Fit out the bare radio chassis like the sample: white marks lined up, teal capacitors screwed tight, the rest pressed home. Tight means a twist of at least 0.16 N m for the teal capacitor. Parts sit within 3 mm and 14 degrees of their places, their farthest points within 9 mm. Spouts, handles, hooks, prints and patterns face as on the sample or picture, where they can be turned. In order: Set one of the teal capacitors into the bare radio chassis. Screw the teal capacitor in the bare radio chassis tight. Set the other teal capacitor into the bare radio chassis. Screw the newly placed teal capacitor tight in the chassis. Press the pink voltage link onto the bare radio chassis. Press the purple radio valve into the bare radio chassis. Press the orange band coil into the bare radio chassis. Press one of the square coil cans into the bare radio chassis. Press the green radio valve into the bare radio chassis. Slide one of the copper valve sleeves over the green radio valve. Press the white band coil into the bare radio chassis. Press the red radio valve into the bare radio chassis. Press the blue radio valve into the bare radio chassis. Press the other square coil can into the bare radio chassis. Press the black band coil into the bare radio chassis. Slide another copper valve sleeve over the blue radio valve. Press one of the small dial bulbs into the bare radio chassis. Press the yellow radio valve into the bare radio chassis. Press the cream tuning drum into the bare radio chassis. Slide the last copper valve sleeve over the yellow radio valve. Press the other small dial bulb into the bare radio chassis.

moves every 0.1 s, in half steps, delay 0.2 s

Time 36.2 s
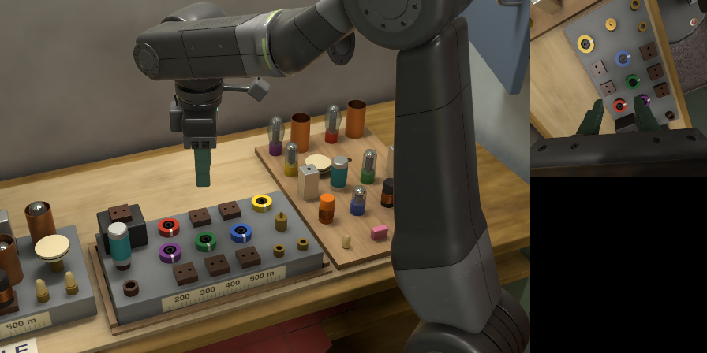C536 R479651460500600500506500400046e535551398

R585522558500484500500
R585520556500484500500
R585520558503484499500
R587520558503484499500
R587522558501486498500
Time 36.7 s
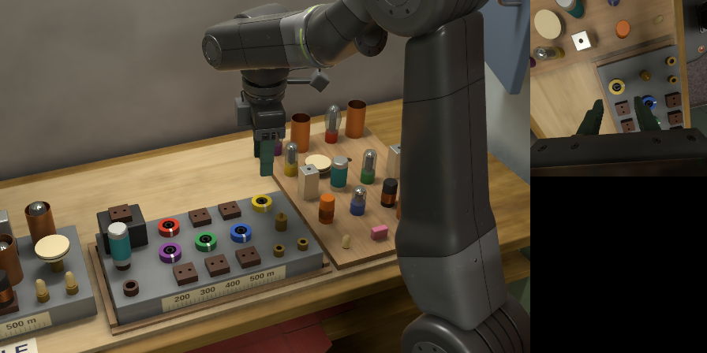C536 R502657476500600499521499402046e540551405

R585522558500486500500
R583520557500488500500
R578520551501490498500
R564516543503492499500
R547510531502494501500
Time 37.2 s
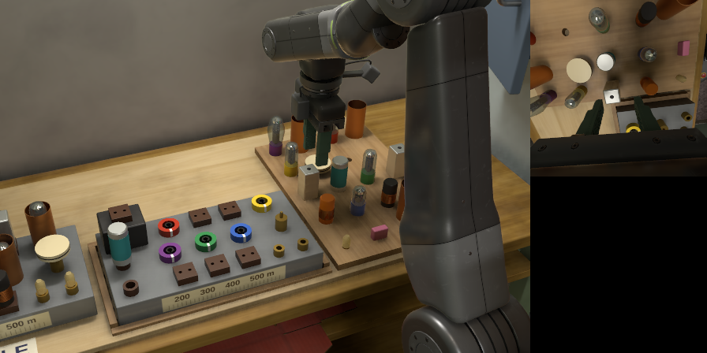C536 R523662490499600500533500406046e544554416

R527504515
hold
R501498498501500498500
hold
R499502497
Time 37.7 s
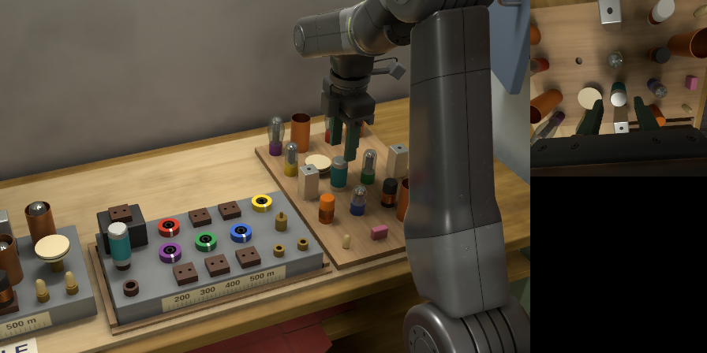C536 R536666499499600500538500408046e546556422

R499520497
R499538497
R501544498
R501540498500500500481
R501524498
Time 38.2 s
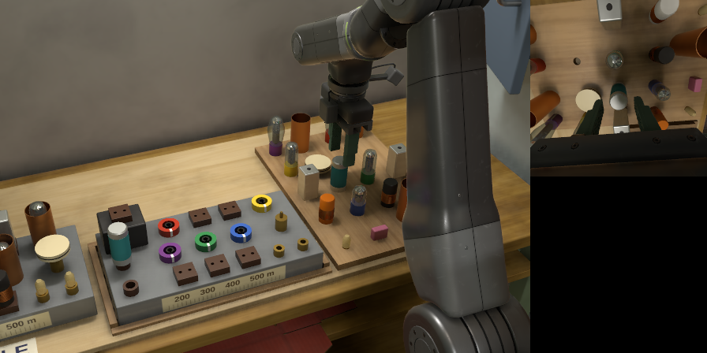C536 R536670499500600500538500408046e545557424

R501510498
hold
hold
R501500498500500500496
hold
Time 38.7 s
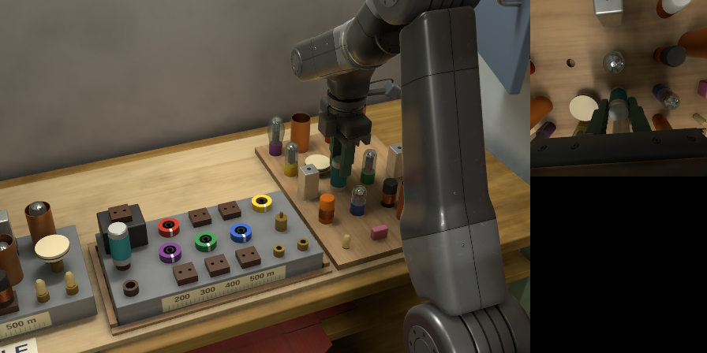C536 R536676499500600500538500408029e544559427

hold
R501484498
R499464497500494500500
R499438497500470500500
R497420495500444500500
R489418488500428500500
R477426478500424500500
R466442469500422500500
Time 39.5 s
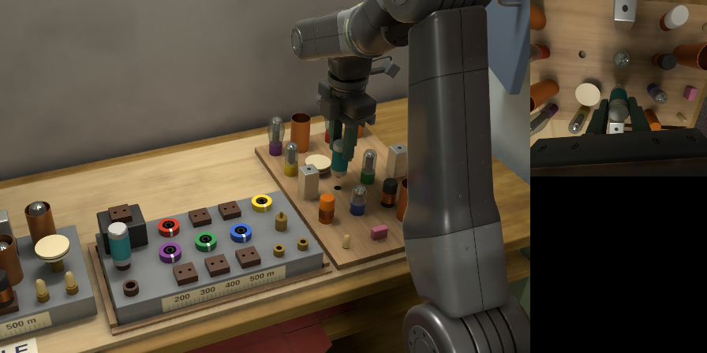C536 R535664499500600500557500418029e546555421

R460456460500422500500
R457472457500422500500
R455482457500422500500
R455490457500420500500
R455494457500420500500
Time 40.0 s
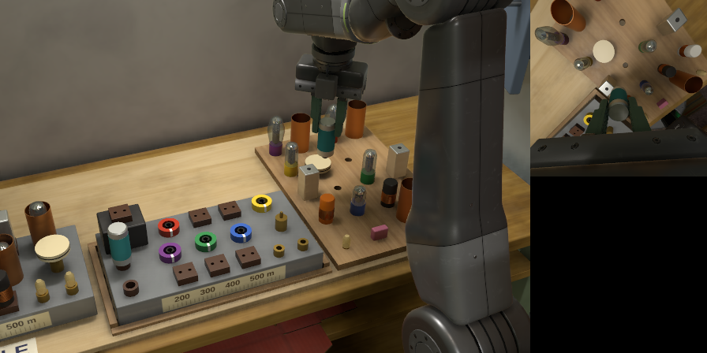C536 R526650490500600500597500477029e547551409

R456498459498422499500
R458498460498422499500
R458500460499422502500
R460502460499422502500
R459502462500422500500
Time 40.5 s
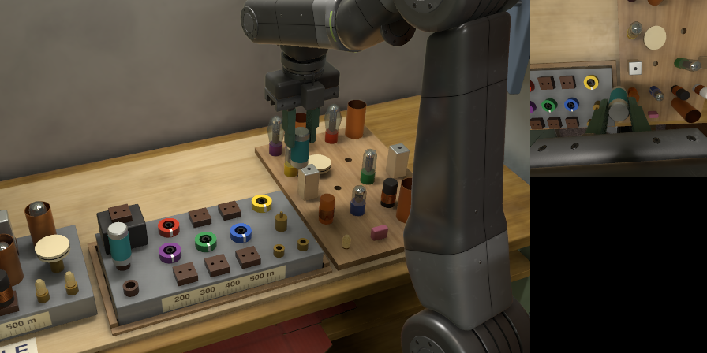C536 R514649479501600500587499549029e546549403

R459502462500422500500
R460502460500422500500
R462502461500422500500
R461502463500422500500
R461502463499422502500
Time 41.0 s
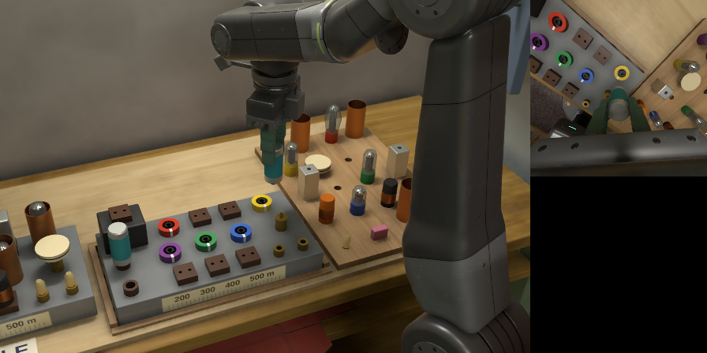C536 R503650469500600500532500595029e544549398

R459502462499422502500
R459502462500422500500
R459502462500422500500
R461502463500422500500
R461502463500422500500
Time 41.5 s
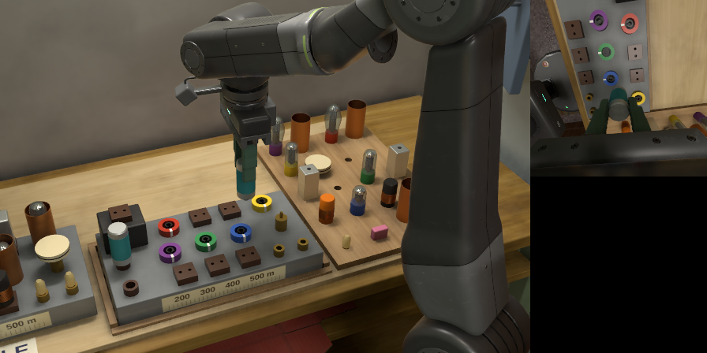C536 R492651459500600500460500592029e542548395

R460502460500422500500
R458502460498422499500
R458502460498422499500
R456504459499422502500
R456502459499420502500
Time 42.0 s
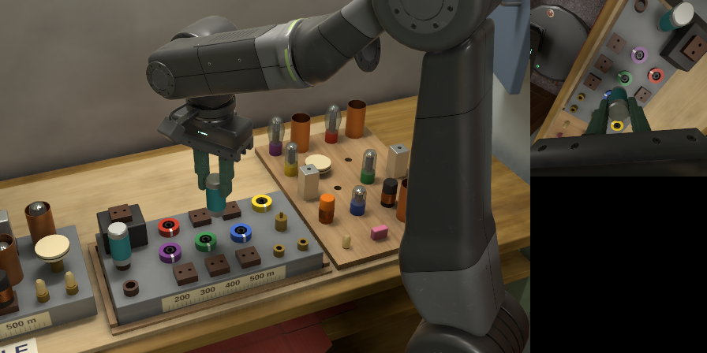C536 R480651449501600500409500541029e539549393

R455502457500420500500
R453502456500422500500
R450504453499422502500
R448504452499422502500
R444508449500422500500
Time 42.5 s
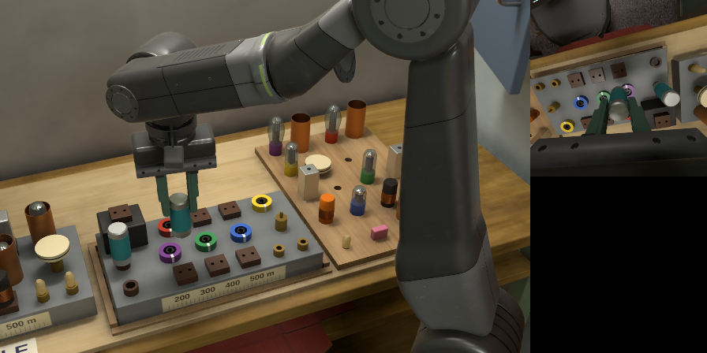C536 R468653437501600501405501468029e534550391

R445516447498424499500
R455530457498436499500
R470538470499452502500
R486530485499474502500
R497514495
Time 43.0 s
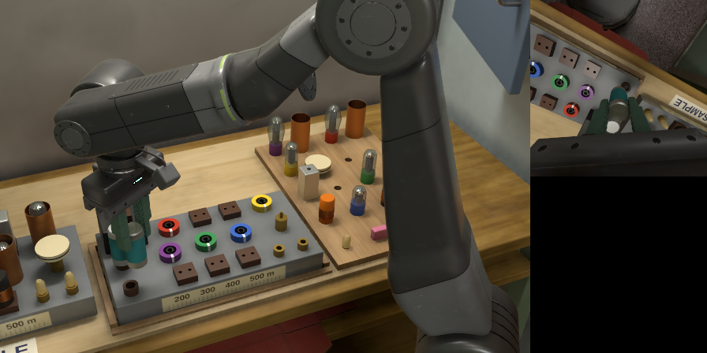C536 R453657424501600500447501415029e525552388

R502504501
hold
hold
hold
hold
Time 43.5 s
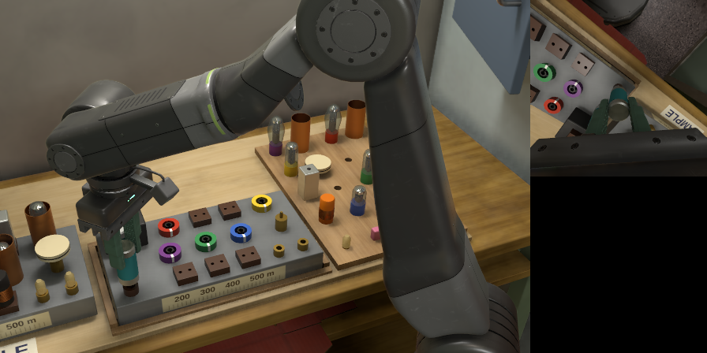C536 R451662423500600500457500410029e522554388

hold
hold
R502500501
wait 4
R504500501
R504504501
R502508501
R502508501
R503510499
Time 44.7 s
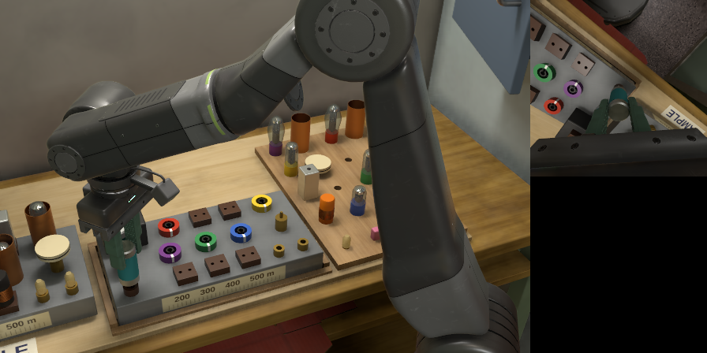C536 R451662423500600500457500410029e521554389

R503510499
R502510501
R502498501
hold
hold
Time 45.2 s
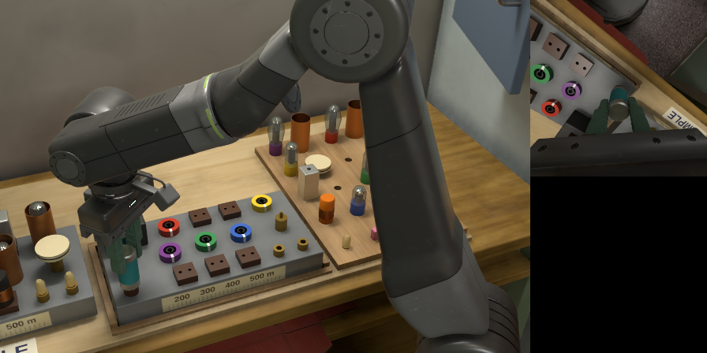C536 R451664423500600500457500410029e520554389

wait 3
R502502501
R500504500500506500500
R500506500500544500500
R500506500500584500500
R500506500500602500500
R501506503500606500500
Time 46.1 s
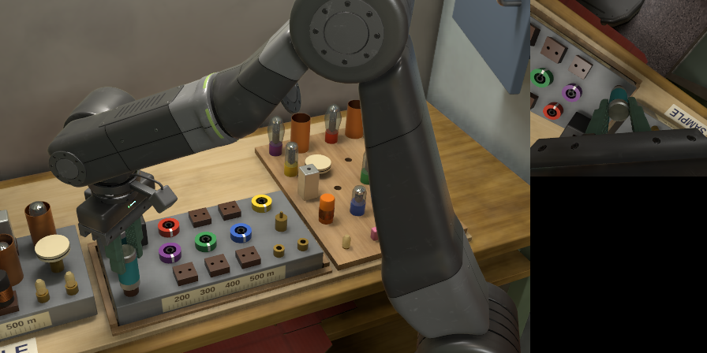C536 R451664423500600500446500416029e520554389

R501504503500606500500
R501504503500606500500
R501504503500608500500
R502504501500608500500
R502504501500608500500
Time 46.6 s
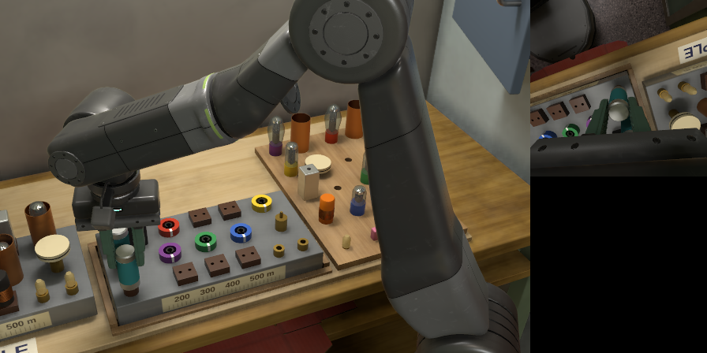C536 R451664423500600500400500496029e520554389

R504504501500606500500
R504504501500606500500
R504504501500608500500
R504504501500608500500
R504504501500606500500
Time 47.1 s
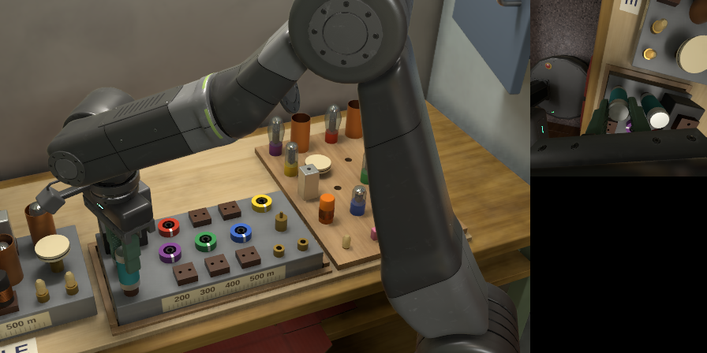C536 R451664423500600500441500581029e520554389

R504504501500606500500
R504504501500608500500
R504504499500608500500
R504504499500606500500
R504504499500606500500
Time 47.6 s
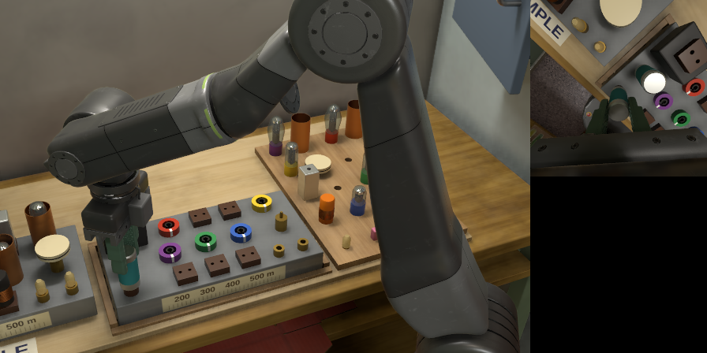C536 R451664423500600500535500594029e520554389

R504504499500608500500
R503504499500608500500
R503504499500606500500
R503504499500606500500
R503504499500608500500
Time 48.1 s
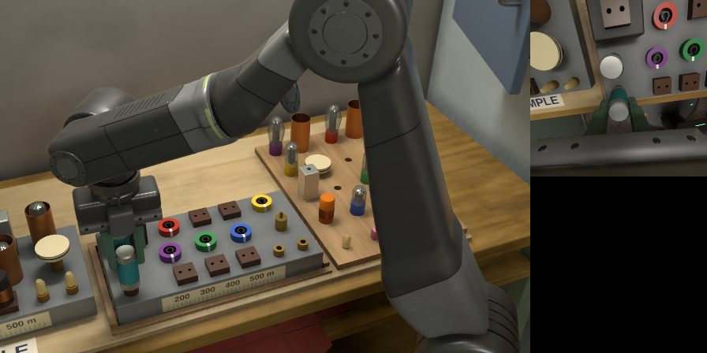C536 R451664423500600500597500522029e520554389

R503504499500608500500
R503504499500606500500
R501504498500606500500
R501502498500608500500
R501502498500608500500
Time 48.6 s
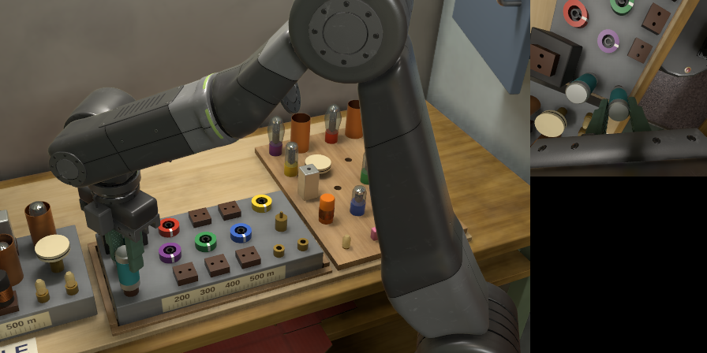C536 R451664423500600500573500432029e520554389

R500502500500600500500
R500502500500562500500
R500502500500524500500
hold
hold
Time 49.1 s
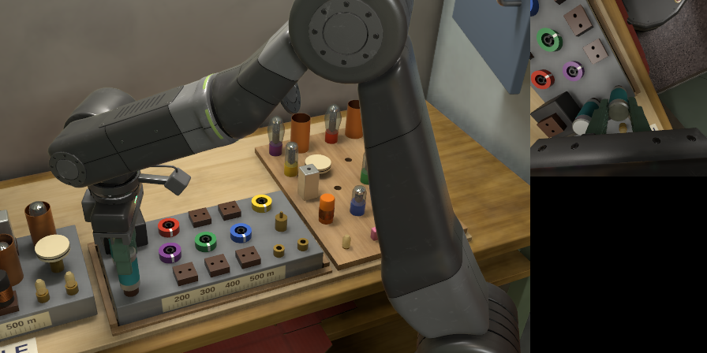C536 R451665423500600500497500400029e520554389

R502498501
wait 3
R500500500500500500510
R500502500500502500500
R500502500500500500500
R500502500500490500500
R500502500500448500500
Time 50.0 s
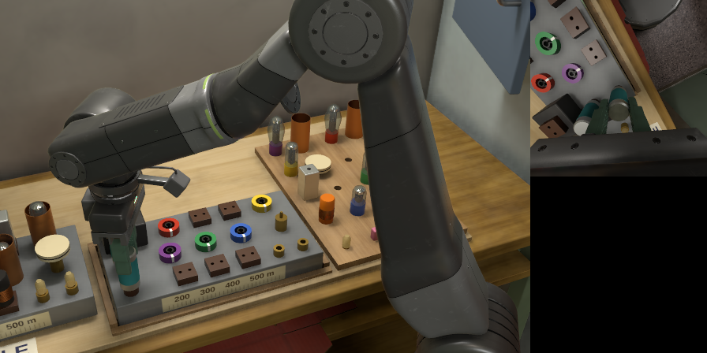C536 R451665423500600500494500400029e520554389

R502502501500406500500
R502500501500384500500
R503498499500380500500
R503498499500380500500
R504498501500380500500
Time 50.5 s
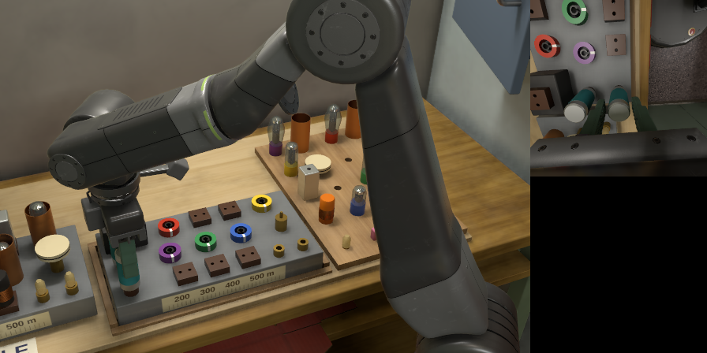C536 R451665423500600500551500414039e519555389

R502498501500380500500
R502498501500380500500
R503500499500380500500
R504500499500380500500
R502498501500380500500
